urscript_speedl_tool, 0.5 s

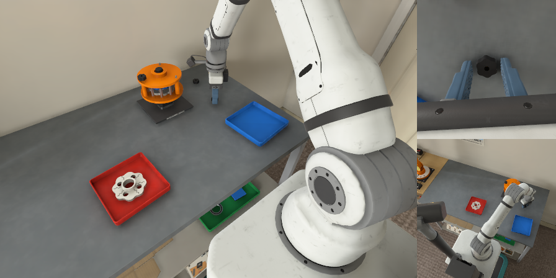R 27 522 733, 0 100 0, -1 0 100, 36. Base. Camera 541, 0 72 70, 100 0 0

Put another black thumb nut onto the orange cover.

speedl(in_tool([0.000, 0.000, 0.004, -0.02, 0.00, 0.00]), a=5)
rq_move(219)
set_base([0.000, 0.000, 0.000])
